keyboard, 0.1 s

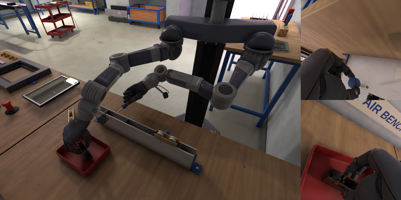R -278 534 349, 0 100 0, -77 0 -64, 17, tips 15 30 124, 25 61 126, 7 62 125, -10 42 56, -22 41 51. L -128 494 547, -55 -4 -84, 61 -71 -37, 7, tips 15 -32 124, 16 -63 125, 7 -45 63, -10 -43 56, -22 -42 51. Base. Camera 575, -2 65 76, 100 2 0

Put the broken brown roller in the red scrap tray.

R> f1 w1 x15 thumb 0 -7 3 index 1 6 3 middle 1 3 2 L> x7
